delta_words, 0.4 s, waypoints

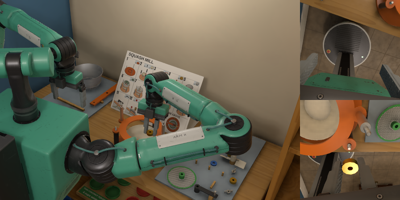R 27 915 1062, -8 98 -18, 92 1 -39, 27. L -275 780 1075, 1 100 1, 91 0 -42, 110. Base. Camera 1108, 2 58 81, 100 -3 0

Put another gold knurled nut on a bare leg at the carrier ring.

R right 1 down 26 away 1 tipaway 0 close 27 L right 0 tipaway 0 B500500500
